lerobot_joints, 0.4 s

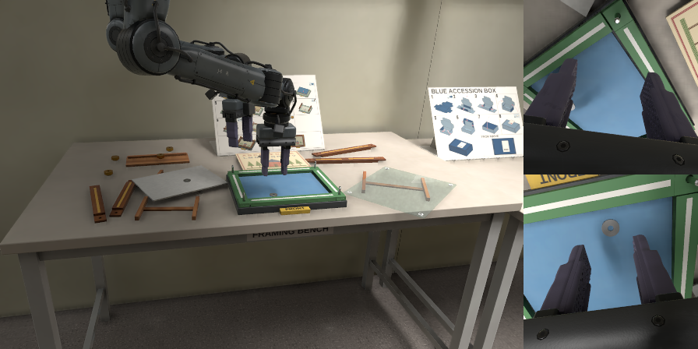R joints -12 9 -8 91 -29 -75 -37, 324 -211 98, 0 0 -100, -97 25 0, 42. L joints -2 0 -48 86 3 -80 -14, 295 -55 141, 4 -7 -100, 86 51 0, 61. Torso joints 731. Base. Camera -173 -1092 485, 43 82 -37, 89 -45 3
{"right_j1.pos": -12.5, "right_j2.pos": 9.1, "right_j3.pos": -8.4, "right_j4.pos": 90.9, "right_j5.pos": -28.9, "right_j6.pos": -75.2, "right_j7.pos": -37.0, "right_grip.pos": 45, "left_j1.pos": -2.0, "left_j2.pos": 0.3, "left_j3.pos": -48.5, "left_j4.pos": 86.1, "left_j5.pos": 2.8, "left_j6.pos": -80.2, "left_j7.pos": -13.9, "left_grip.pos": 65, "t1.pos": 731.3, "forward.pos": 0.0, "left.pos": 0.0, "turn_left.pos": 0.0}

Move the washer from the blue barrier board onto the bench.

{"right_j1.pos": -11.3, "right_j2.pos": 10.0, "right_j3.pos": -10.2, "right_j4.pos": 87.6, "right_j5.pos": -27.4, "right_j6.pos": -72.7, "right_j7.pos": -37.0, "right_grip.pos": 45, "left_j1.pos": -2.0, "left_j2.pos": 0.3, "left_j3.pos": -48.5, "left_j4.pos": 86.1, "left_j5.pos": 2.8, "left_j6.pos": -80.3, "left_j7.pos": -13.9, "left_grip.pos": 65, "t1.pos": 731.2, "forward.pos": -0.1, "left.pos": 0.0, "turn_left.pos": 0.0}
